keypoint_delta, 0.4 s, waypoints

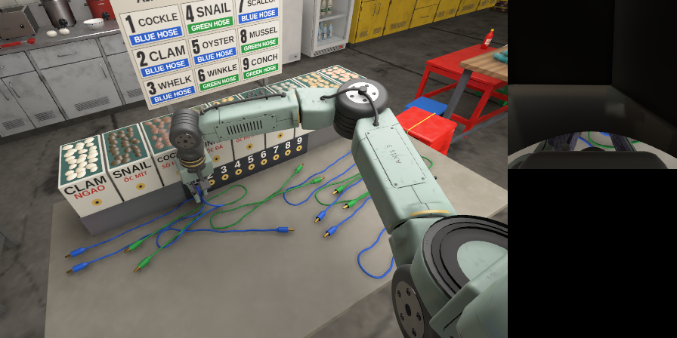R -191 559 539, -10 98 17, 88 1 47, 14. Base. Camera 608, -4 67 75, 100 6 0

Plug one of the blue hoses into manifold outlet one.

R500500499487500493515500506
